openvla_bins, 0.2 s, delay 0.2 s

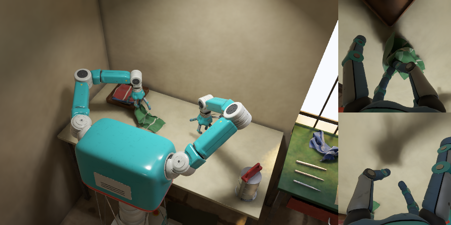R 193 100 1779, 0 71 70, -71 49 -50, 27, tips 0 -21 123, 97 0 108, 0 20 123, -96 0 109. L -187 -46 1942, 0 71 71, 40 -65 65, 0, tips 0 5 122, 76 0 121, 0 -7 122, -75 0 122. Base. Camera 1460, 0 -71 -71

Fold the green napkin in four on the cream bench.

128 128 128 128 128 128 56 128 128 128 128 128 128 128 128 128 128 128 128 118 129 133 130 125 126 0 128 128 128 128 128 128 128 128 128 128 128 128 128 128 128
